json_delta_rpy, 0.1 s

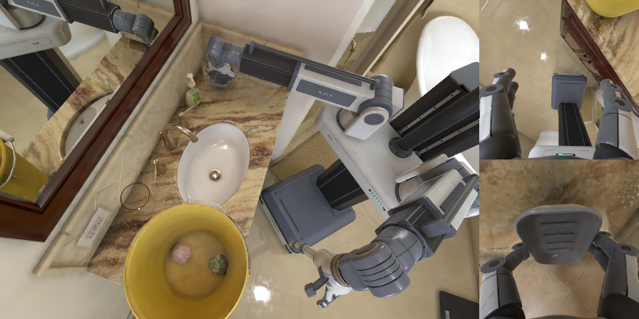R 399 -670 950, -26 -32 -91, 71 -70 4, 76, tips 0 -47 145, 12 44 146, -12 47 147. L 547 173 1109, 13 0 -99, 0 -100 0, 126, tips 0 75 145, 12 -74 147, -12 -74 147. Camera 746 45 1736, -26 -34 -90, -89 45 9

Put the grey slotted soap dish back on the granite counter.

{"right": {"position": {"x": -1.5, "y": -4.4, "z": -5.0}, "rotation": {"roll": -0.5, "pitch": 0.6, "yaw": 0.2}, "grip": 0.48}}
